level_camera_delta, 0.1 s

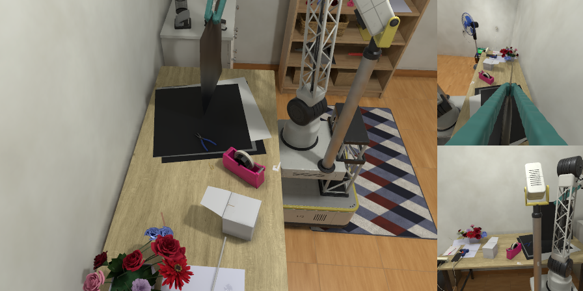R -30 717 1352, -24 64 -73, -96 -7 26, 1. Camera 1206, 0 76 65, 100 0 0

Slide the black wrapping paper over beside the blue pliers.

R500500500500500500499
